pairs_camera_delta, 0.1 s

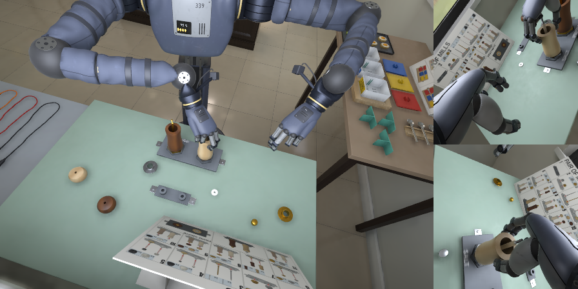R -36 -18 711, -9 55 83, 61 69 -39, 44, tips 15 17 124, 24 76 125, 7 76 125, -10 43 56, -22 41 51. L 205 -17 658, -8 55 83, 76 -50 41, 66, tips 15 -6 124, 24 -87 125, 7 -87 126, -10 -40 66, -21 -39 60. Base. Camera 711, 9 -55 -83

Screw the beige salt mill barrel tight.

R: position x=+1 y=+0 z=+0 rotation rx=-2.4 ry=+15.2 rz=+22.8 grip=-15 thumb thumb_x=+2 thumb_y=+21 thumb_z=-4 index index_x=-1 index_y=-11 index_z=-2 middle middle_x=+0 middle_y=-10 middle_z=-3 ring ring_x=+0 ring_y=+0 ring_z=+0 little little_x=+0 little_y=+0 little_z=+0 | L: position x=+0 y=+0 z=+0 grip=+1 thumb thumb_x=+1 thumb_y=+0 thumb_z=+0 index index_x=+0 index_y=-1 index_z=+0 middle middle_x=+0 middle_y=+0 middle_z=+0 ring ring_x=+0 ring_y=+0 ring_z=+0 little little_x=+0 little_y=+0 little_z=+0 | base forward=+0 left=+0 turn_left=+0.0
